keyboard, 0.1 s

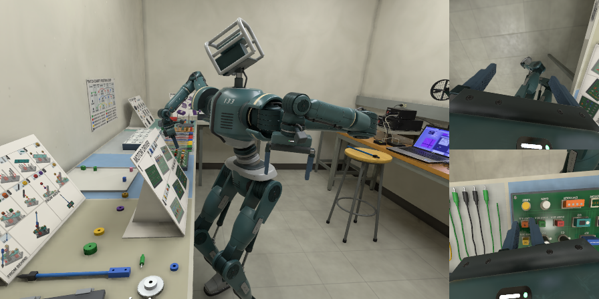R -275 427 1447, 33 94 9, 27 0 -96, 21. L 202 276 694, -1 100 0, -97 -1 23, 110. Base. Camera 500, 1 29 96, 100 -5 0

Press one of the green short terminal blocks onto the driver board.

R> a26 r1 s1 q7
